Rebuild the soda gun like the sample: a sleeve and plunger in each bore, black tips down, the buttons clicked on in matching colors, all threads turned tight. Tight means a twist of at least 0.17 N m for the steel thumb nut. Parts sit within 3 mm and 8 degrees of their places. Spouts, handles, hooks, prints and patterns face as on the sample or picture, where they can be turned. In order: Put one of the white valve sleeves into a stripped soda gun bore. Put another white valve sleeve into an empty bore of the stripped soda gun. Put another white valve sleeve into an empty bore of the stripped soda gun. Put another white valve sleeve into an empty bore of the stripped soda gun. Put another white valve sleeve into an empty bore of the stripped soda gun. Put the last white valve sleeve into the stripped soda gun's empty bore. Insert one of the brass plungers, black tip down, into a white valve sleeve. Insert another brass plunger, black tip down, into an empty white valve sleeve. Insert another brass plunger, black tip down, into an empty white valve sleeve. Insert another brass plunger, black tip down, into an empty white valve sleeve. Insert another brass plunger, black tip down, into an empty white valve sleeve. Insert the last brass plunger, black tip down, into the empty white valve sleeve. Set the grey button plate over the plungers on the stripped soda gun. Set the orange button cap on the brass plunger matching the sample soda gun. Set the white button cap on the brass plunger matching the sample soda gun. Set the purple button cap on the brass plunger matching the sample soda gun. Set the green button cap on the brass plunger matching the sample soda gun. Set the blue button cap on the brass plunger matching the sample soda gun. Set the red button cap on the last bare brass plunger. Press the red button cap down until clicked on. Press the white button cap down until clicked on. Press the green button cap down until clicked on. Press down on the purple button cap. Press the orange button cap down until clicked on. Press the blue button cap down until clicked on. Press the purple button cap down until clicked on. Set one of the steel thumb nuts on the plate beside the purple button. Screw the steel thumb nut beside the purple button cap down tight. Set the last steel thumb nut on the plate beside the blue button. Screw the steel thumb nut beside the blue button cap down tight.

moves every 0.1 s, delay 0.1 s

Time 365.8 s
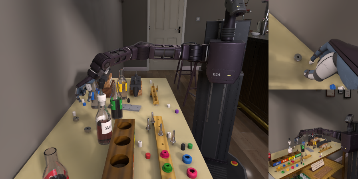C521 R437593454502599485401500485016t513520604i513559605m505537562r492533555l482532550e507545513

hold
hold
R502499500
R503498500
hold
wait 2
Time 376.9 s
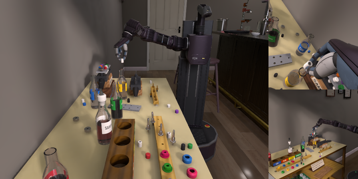C521 R480555514507599487413499451004t514527604i514550605m505537556r492535550l482533546e519529594

B460482519
R502499499 B463483518
B468485515
B472487513
B477489511
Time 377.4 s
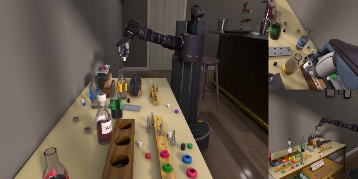C521 R482555525508599487416499445004t514527604i514550605m505537556r492535550l482533546e516529607

B482492509
B487494506
B492496504
hold
B499496502
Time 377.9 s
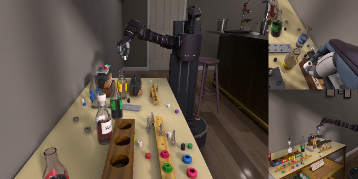C521 R482555529508599487417499444004t514527604i514550605m505537556r492535550l482534546e515529611

B498490504
B496482508
B494475511
B493468514
B492462517
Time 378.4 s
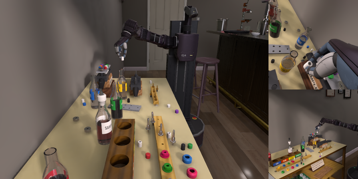C521 R476555527509599488419500441004t514527604i514550605m505537556r492535550l482534546e506529611

B491456519
B490452521
B489447523
B488443525
B488441526
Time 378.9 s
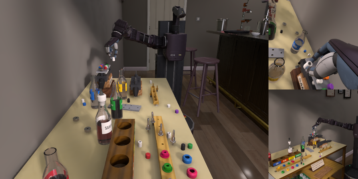C521 R462555522509599488425499434004t514527604i514550605m505537556r492535550l482534546e485529608

B488440526
B488440527
B488440527
B488441526
B488442525
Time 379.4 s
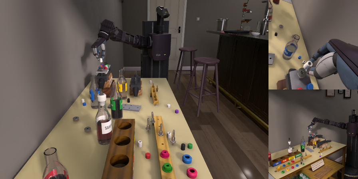C521 R445555515511599489432499427004t514527604i514550605m505537556r492535550l482533546e459529603

B489446524
B490451522
B491455520
B492461517
B493467514
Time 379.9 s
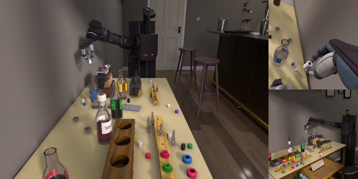C521 R432555507512599490438500422004t514527604i514550605m505537556r492535550l482534546e439529596

B494473512
B495480509
B497488506
Rt499504499i500494498 B499495502
hold
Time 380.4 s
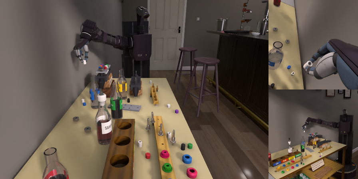C521 R428555505512599491440500420004t513527604i513550605m505537556r492535550l482534546e432529594

hold
hold
hold
R501487502
R505475503
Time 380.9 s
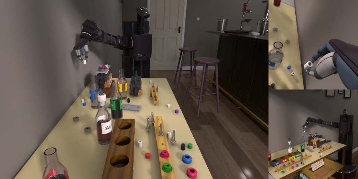C521 R428553505512599491440500420004t512527604i513550605m505537556r492535550l482534546e433528594

R519474510500499500500
R533483518500497500500e491484513
R541499522500496500500e485484518
R544514524500496500500t501506499i501494498l500501499e484491516
R544523524500495500500t501507498i501492497m500500499r500500499e487499510
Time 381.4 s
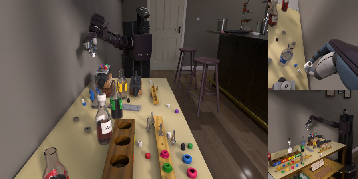C521 R444549513512599491444499417004t512527604i513550605m505537556r492535550l482534545e429521599

R545525524501495500500t502509498m500501498r500501498l500501499
R545524523501495499500t502510497i502491497l500501498
R545524523501495499500t502512497i502490497r499501498
R544524523501495499500i502489496m500500499
R544524523500495500500e506499495
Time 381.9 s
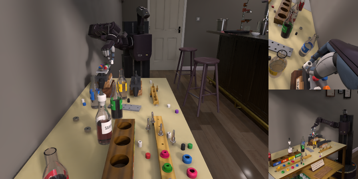C521 R467562525513599492451499413003t513528604i514549605m505538554r491536547l482535543e427523600

R545524523500495500500e509499493
R545524523500494499500e514494492
R544524522501495499500t501510497i501490497e518491492
R543524523501495500500t501512496i501489496e522494489
R542526522500495500500e522500487
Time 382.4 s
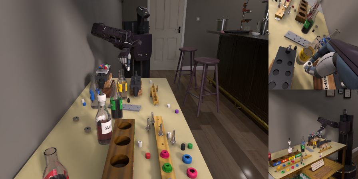C521 R491575537513599494460500408003t513528604i513549605m505538553r491536547l482535543e436520595

R538528520500495499500t501510497i502490497e522504486
R526527514t500505498i501494498
R514523507t500504499i501495499m500500501r500500501l500499501
R505513503r500499501
Rm500500502r500499502
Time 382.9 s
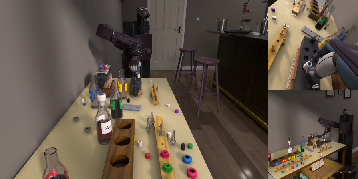C521 R502588543514599494464500407004t513527604i513550606m505538554r491536548l482534544e444523590

Rl501500501
hold
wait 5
R499501500499500502500t501510497i501491496
R498502500498500502500t502512496i502489495m500500499r500501499l500500499
R500503501498500502500t502513496i502488496r500501498
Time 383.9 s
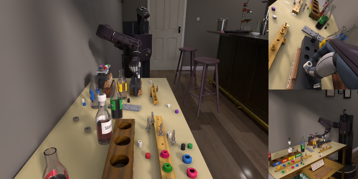C521 R502588542513599493464499407004t513527604i513549605m505538555r491535549l482534545e444524590

R500505501m500500498
R501507501l500501499
R500509501r500500499
R500510501
R501510501t501513496i502487495
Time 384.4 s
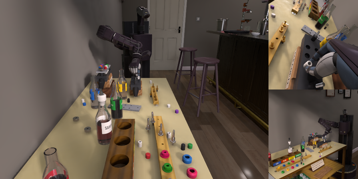C521 R502591542512599492464497407003t513528604i514549605m505538553r491536547l481535543e444525589

R501508500t502516495i503485494
Rt502517494i503482492
Rt503520493i503479490
Rt503522491i502476488
R500507499t503518493i503481491
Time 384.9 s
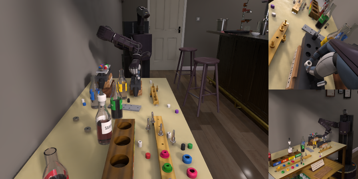C521 R502592543512599492464497407002t513529604i513549605m505538553r491536547l481535543e444526588

R500503500t501506498i502494498
R500499500t500499500i501501500
R500498500t500496500i502503500
Rt500495500i501505500
Rt500494500i500507500m500499504r500500501l501498502
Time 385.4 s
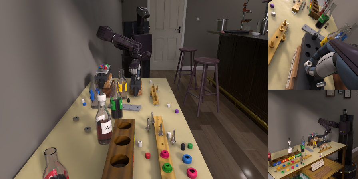C521 R501591542512599493464497407006t513526604i515551605m505538553r491536547l481535543e444525589

Rt499497500i498505500m500499506r500498505l500499502
R501498501i498502500m500499506r500499504l500499504
R501493501m500500505
R501487501500499500500t500497500i500502500m500500503r500499503e498492504
R501481501500498500500i500502500l501499503e497489506
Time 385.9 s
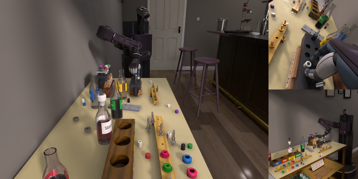C521 R501589542512599492464497407012t513522604i513557605m505536560r491535552l481534547e444524589

R502477503500495501500m500500501r500499503e495489507
R506476509500489501500m500500501e493489508
R511479517500484502500l500500501
R516491524500482503500
R518504527500482503500
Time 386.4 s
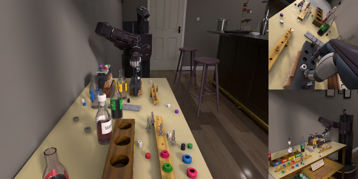C521 R504579547511599494482496402016t513519604i513559605m505536562r492533555l482533550e441519593

R519512528500481503500
R518516527500482503500
R518518527500482502500
R518518527501481502500e506504496
R518518527501481503500
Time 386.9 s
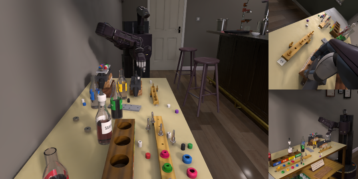C521 R514586562507600497516496401016t513519604i513559605m505536562r491533555l482533550e443521591

R518518527500481503500
R517519526500482502500
R517520525501482502500
R516522524501481503500
R515523521500482503500e513510491
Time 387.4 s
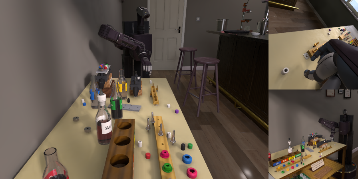C521 R523597575503600500548499412016t513519604i513559605m505536562r491533555l482533550e450525587

R510522514500487502500e511510493
R505518508500492501500
R501510503500496500500
hold
hold
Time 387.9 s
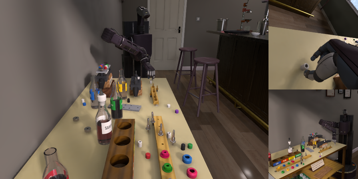C521 R526605580500600500563500423016t513519604i513559605m505536562r491533555l482533550e453529584

hold
R502505500
R503510500
R502510501
R501506501t500504501i500495500
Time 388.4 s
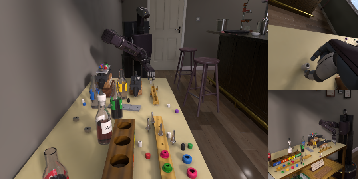C521 R526608580500600500563500422016t513519604i513559605m505536562r491533555l482533550e453532583

R500504501
Rt500504500i500495500
Rt500505500i500495500
R501500501t500505500i500495500
Rt500505500i500494500
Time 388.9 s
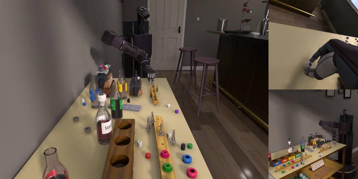C521 R526610580500600500563500422007t513525605i513552606m505536562r491533555l482533550e454533583

Rt500502500i500497500
Rt500505498i501494498
Rt501510497i502490496m500500498r500501498l501500498
Rt501514495i502487495m500500497r500500497
Rt501511496i501490496
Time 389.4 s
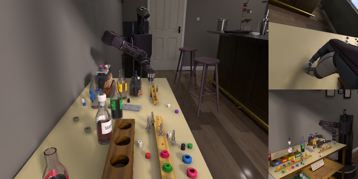C521 R526610580500600500563500422004t513527605i513549605m505536561r492534554l482533549e454533583

Rt501507498i501495498m500500497r500500498l500500498
Rt501505499i501496499r500500498
Rm500500497r500500498l500500498
Rt500505499r500501498l500501498
hold
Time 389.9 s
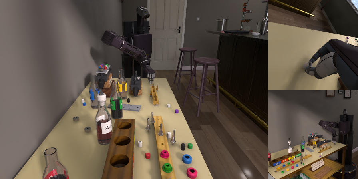C521 R526610580500600500563500422004t513527604i513550606m506537557r492533551l482533546e454533583

hold
R501494501
R501487500
R500480497
R499477492e493479508
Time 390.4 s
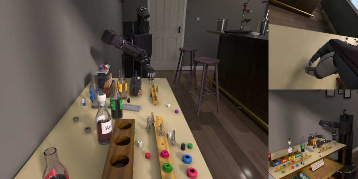C521 R526606580500600500563500422004t513527604i514550606m506537556r492534550l482534545e452530584

R497476477e489480510
R494477463e483492509
R493481455e484499506
R492485452t501507498i500493498m500501499r500501500e488504503
R490486452t501508498i501492497r500501499e490508501
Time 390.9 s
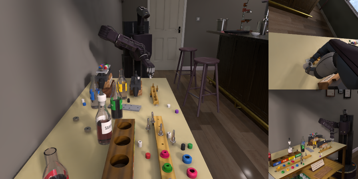C521 R523595563500600500563500422004t513527604i513550606m506537556r492534550l482534545e446525588

R486486455t501509497i501491497m500501498r500501498l500501499e492504502
R480483458t502510497i502490497
R474481462t502512496i502489496m500500498l500501498
R467483470r500501499
R463486477t501513496i502487495
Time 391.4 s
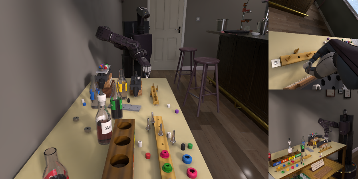C521 R513587540500600500563500422003t513528604i514549605m506538554r492536548l482535543e440527590

R472498486
R486509494
R496510498t501510497i502490496
Rt501506498i501493498
Rt500505499i500495499m500500501r500499501l500499501
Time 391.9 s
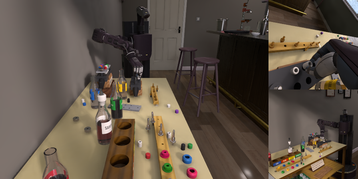C521 R503587534500600500563500422003t513528604i514549605m506538553r492536547l482535543e435530592

Rm500500502
Rt500508498i501492497r500499502l501499502
R500500501497500501500t501512497i502488496r499500500l501500501
R500502500496500501500t501512496m500500499l500501500
R500503501497500500500t501513496i502488496r500501498l500501499
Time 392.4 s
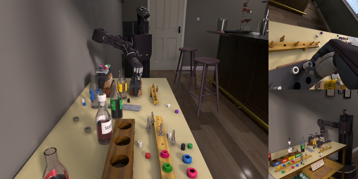C521 R502588534499600497563498422003t513528604i513549605m506538555r491535549l482534544e435530592

R500505501t501512496m500500498
R500507501i502487495l500500499
R501509501
R501510501
R501510501t502515495i503485494e499509498
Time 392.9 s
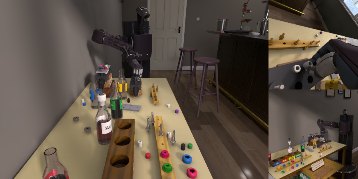C521 R502591534500600496563497422003t513528604i513549605m506538553r492536547l481535543e435532591

R501507501t502517494i503483493e498508499
Rt503520493i503481492
Rt504522491i504478490
Rt504524490i504476488
Rt503519493i501479490
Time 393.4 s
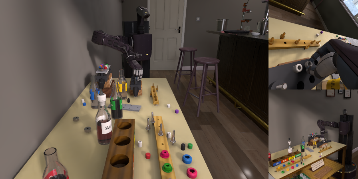C521 R502591534500600495563496422001t512529604i515549605m506538553r492536547l481535543e434533591

R500502501t501506498i501493498
R500499501t501498500i501501500
R500498501t501496500i501503500
R501498501t501495500i501505500
Rt501494500i500507500m500499504r500498502l501498502
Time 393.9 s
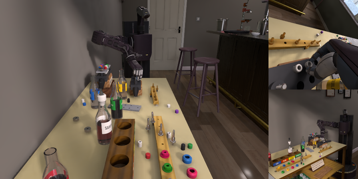C521 R502591534500600496563497422006t512526604i515552606m506538553r492536547l481535543e434533591

Rt500497501i498505500m500498506r500497503l501498503
R501498501i498502500m500499506r500499505l500500504
R501494501i498500500m500500505r500500503l500500503
R501486501t500498500i499502500m500501504r500500502
R500470501m500500502r500500502l500500501
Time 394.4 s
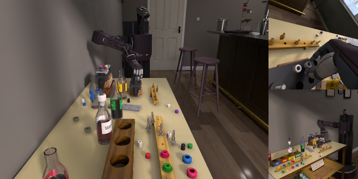C521 R502589534499600496563497422012t512522605i513557606m506536560r492534552l482534547e434532592

R500460501m499500501l500500501
R501471502r500500502l500500501
Rr500500502l500500501
Rl500500501
Rl501499502
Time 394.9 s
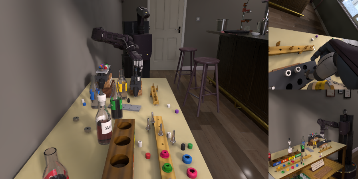C521 R502577534500600496563497422015t512520605i513559606m505536562r492534555l482533549e434528593

hold
R501499501
B500500504
B499501517
B498502535
B498502551
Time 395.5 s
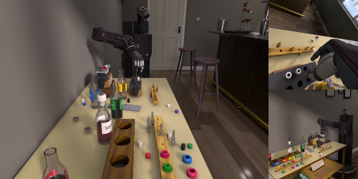C521 R507577534500600496566497425015t512520605i513559606m505536562r492534555l482532550e439528590

B497502560
B497503563
B497503559
B498502549
B498501535
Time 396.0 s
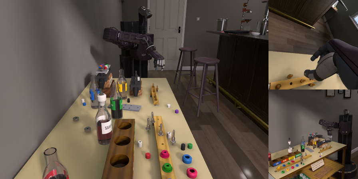C521 R542577540500600496581497441015t512520605i513559606m505536562r492534555l482532550e462528579

B499501516
hold
hold
hold
hold
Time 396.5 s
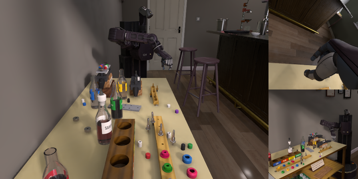C521 R548577542501600496583497445015t512520605i513559606m505536562r492534555l482532550e465528578

R496488500
R488478497499500501500
R472476491498502502500
R458481486497503503500
R450486484496504504500
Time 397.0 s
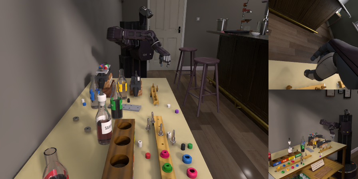C521 R540570539499600494582497443015t512520605i513559606m505536562r492534555l482532550e457528581

R448490483496504504500e468505513
R447492483496503504500e471506513
R448492483496503505500e473508513
R448493482496504505500e477511511
R449493482496504505500e479511511
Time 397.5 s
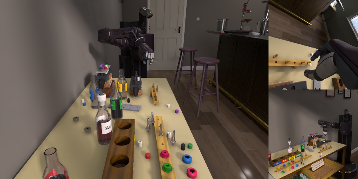C521 R511565529491599487579499438015t512520605i513559606m505536562r492534555l482532550e442532588

R448492482496504505500e481508512
R447491482496504505500
R449492483496504504500
R449492483496504504500
R449493482496504505500
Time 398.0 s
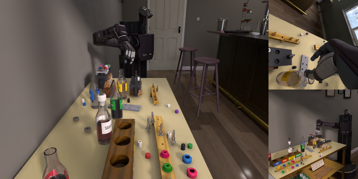C521 R483561519483597481574500433015t512520605i513559606m505536562r492534555l482532550e433537593

R448493482496504505500
R449492482495503505500
R448492482495504505500
R448492482496504505500
R449493482496504504500e504493498
